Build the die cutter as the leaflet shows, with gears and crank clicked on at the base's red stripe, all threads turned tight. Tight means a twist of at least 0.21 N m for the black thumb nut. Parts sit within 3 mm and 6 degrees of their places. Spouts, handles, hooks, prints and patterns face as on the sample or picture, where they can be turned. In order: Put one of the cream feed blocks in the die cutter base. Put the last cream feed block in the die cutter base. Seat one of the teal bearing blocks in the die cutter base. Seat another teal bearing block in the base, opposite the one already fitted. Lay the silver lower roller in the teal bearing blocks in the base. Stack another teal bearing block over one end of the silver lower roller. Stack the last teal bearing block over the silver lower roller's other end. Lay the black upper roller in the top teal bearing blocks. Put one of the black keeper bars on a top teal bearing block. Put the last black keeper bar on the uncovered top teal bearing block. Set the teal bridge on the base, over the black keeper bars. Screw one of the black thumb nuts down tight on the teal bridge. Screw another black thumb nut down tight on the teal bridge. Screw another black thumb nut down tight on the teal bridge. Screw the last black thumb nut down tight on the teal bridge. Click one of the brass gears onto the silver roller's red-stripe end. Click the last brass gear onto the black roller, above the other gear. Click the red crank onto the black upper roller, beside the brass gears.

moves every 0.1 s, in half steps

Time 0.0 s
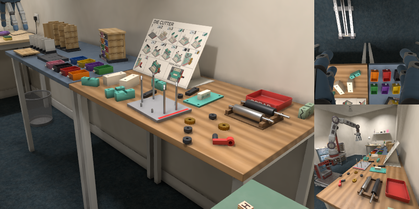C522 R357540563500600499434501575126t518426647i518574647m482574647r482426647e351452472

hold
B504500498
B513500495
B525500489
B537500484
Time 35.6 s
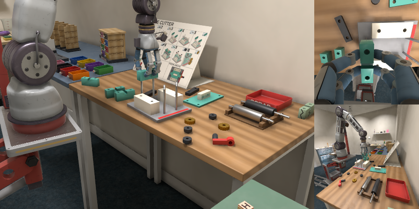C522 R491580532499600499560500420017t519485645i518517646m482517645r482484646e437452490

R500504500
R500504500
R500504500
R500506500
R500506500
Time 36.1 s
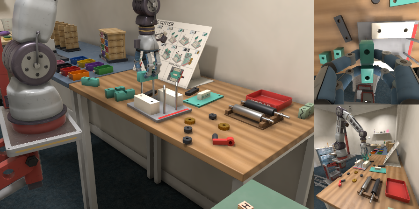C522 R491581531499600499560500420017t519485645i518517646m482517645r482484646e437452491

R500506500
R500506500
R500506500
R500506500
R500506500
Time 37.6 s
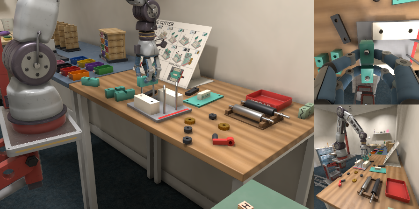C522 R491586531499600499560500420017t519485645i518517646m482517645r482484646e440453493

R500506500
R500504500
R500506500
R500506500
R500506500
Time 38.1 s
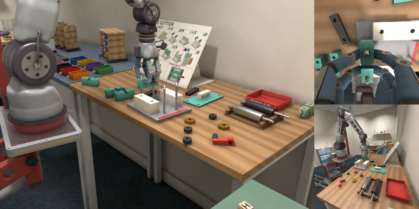C522 R491588531499600499560500420017t519485645i518517646m482517645r482484646e441454494

R500504500
R500506500
R500506500
R500506500
R500504500
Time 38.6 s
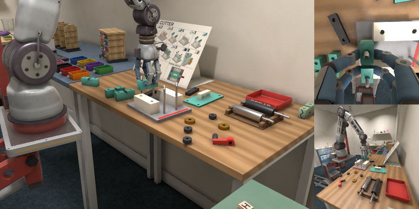C522 R491589531499600499560500420017t519485645i518517646m482517645r482484646e442454494

R500506500
R500506500
R500506500
R500504500
R500506500
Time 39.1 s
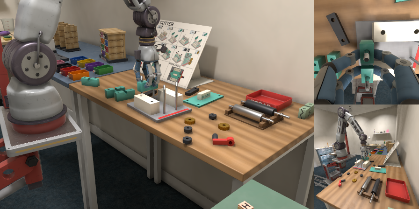C522 R491591531499600499560500420017t519485645i518517646m482517645r482484646e443455495

R500506500
R500506500
R500504500
R500504500t499531482i500454468
R500506500
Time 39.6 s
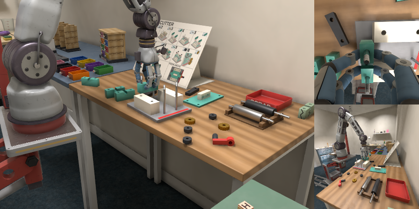C522 R491592531499600499560500420017t519485645i518517646m482517645r482484646e444456496

R500506500
R500506500
R500506500
R500506500
R500504500
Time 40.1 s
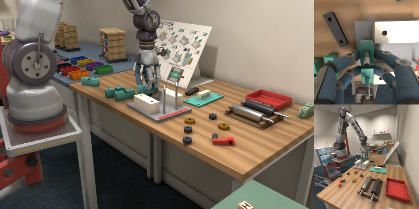C522 R491594531499600499560500420017t519485645i518517646m482517645r482484646e445456497

R500504500
R500506500
R500506500
R500506500
R500504500
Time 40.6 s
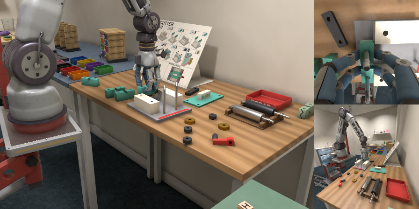C522 R491596531499600499560500420017t519485645i518517646m482517645r482484646e446457497

R500504500
R500506500
R500506500
R500506500
R500506500
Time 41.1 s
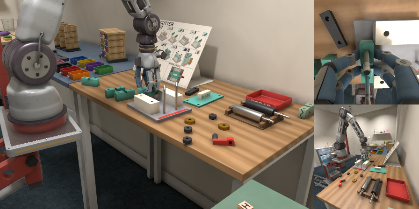C522 R491597531500600499560500420017t519485645i518517646m482517645r482484646e447457498

R500506500
R500504500
R500504500
R500506500
R500506500
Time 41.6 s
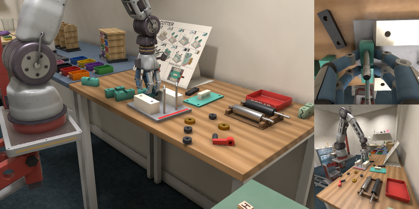C522 R491599531499600499560500420017t519485645i518517646m482517645r482484646e448458499

hold
hold
hold
hold
hold
hold
hold
hold
hold
hold
hold
hold
hold
hold
hold
hold
hold
hold
Ri500454467r500543472
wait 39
R500496500
R500494500
R500490500
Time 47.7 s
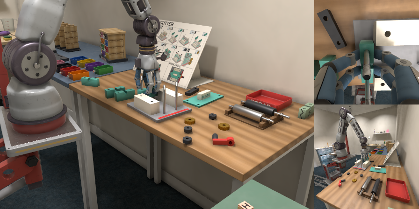C522 R491599531499600499560500420017t519485645i518517646m482517645r482484646e448458499

R500488500
R500488500
R500490500
R500490500
R500488500
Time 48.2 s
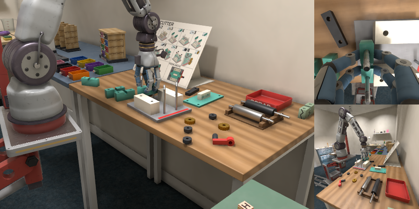C522 R491596531499600499560500420017t519485645i518517646m482517645r482484646e446457497

R500488500500500498500
R500488500
R500488500
R500488500
R500490500
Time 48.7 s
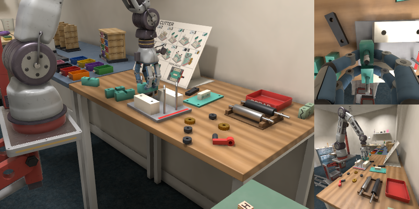C522 R491592531500600499560499420017t519485645i518517646m482517645r482484646e444455496

R500490500
R500488500
R500488500
R500488500
R500488500
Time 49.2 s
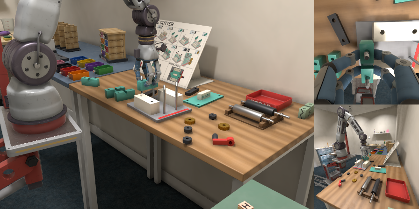C522 R491589531500600499560499420017t519485645i518517646m482517645r482484646e442454494

R500488500
R500490500
R500490500
R500488500
R500488500
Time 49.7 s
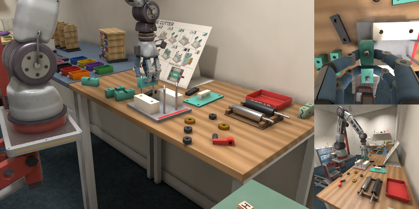C522 R491586532500600499560499420017t519485645i518517646m482517645r482484646e440453493

R500488500
R500490500
R500490500
R500488500
R500488500
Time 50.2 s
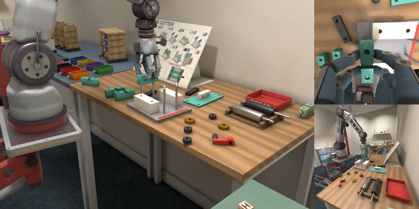C522 R491583531500600499560499420017t519485645i518517646m482517645r482484646e439452492

R500488500
R500488500
R500490500
R500492500
hold
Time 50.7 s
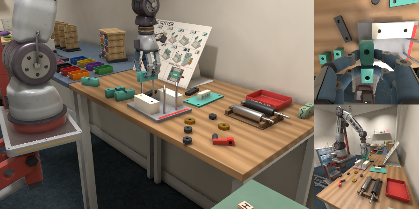C522 R491581531500600499560499420017t519485645i518517646m482517645r482484646e437452490

hold
R500502500
R500514500
R500530500
R500546500
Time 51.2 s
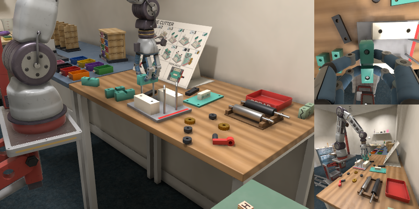C522 R491585532500600499560499420017t519485645i518517646m482517645r482484646e439453492

R500554500
R500558500
R500556500
R502548500
R500538500
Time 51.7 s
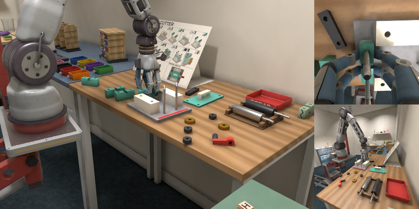C522 R491600531500600499560499420017t519485645i518517646m482517645r482484646e448458499

R500528500
R500518500i500454466m500456471r500542473
R500508500
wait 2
Rt500517492i500473487m500475488r500524489
R500500500t500501500i500499500m500499500r500501500
Rt500499500i500500501m500500501r500500501
Ri500501500m500501500r500500499
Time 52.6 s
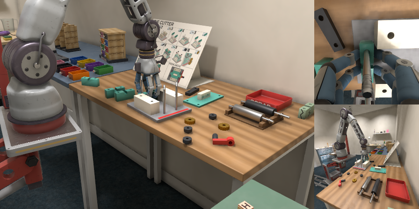C522 R491603531500600499560499420022t519482646i518520647m482520646r482482647e450460501

Rt500500499r500500499
Rt500500499i500500499m500500499r500500499
R500500500t500496500i500504500m500504500r500496500
R500496500t500490500i500509499m500509500r500489500
R500484500t500490501i500509500m500510501
R498468500t500494501i500505500m500505501r500493501
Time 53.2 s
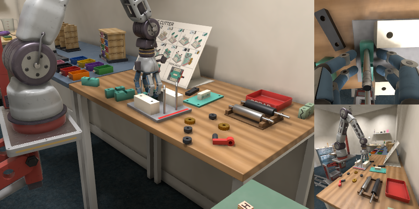C522 R491600531500600499560499420039t519472646i518528646m482528646r482473646e449459500

R498446500
R500428500
R500420500
R498420500
R491422505
